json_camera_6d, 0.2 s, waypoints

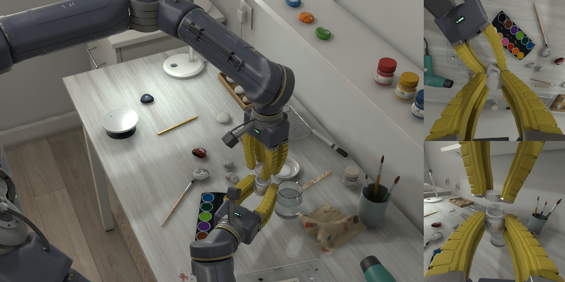R 119 107 1388, 50 -57 65, 87 34 -37, 34. L 116 62 1348, 1 75 67, -62 -52 59, 23. Camera 1168, -1 -75 -67
{"right": {"position": [0.119, 0.107, 1.388], "rotation": [0.017, -0.750, -0.662, 0.865, 0.343, -0.366], "gripper": 0.034}, "left": {"position": [0.116, 0.062, 1.348], "rotation": [-0.781, 0.421, -0.461, -0.624, -0.518, 0.585], "gripper": 0.023}}

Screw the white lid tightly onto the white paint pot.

{"right": {"position": [0.119, 0.107, 1.387], "rotation": [0.017, -0.750, -0.662, 0.865, 0.342, -0.366], "gripper": 0.024}, "left": {"position": [0.115, 0.061, 1.348], "rotation": [-0.781, 0.420, -0.461, -0.624, -0.518, 0.585], "gripper": 0.003}}
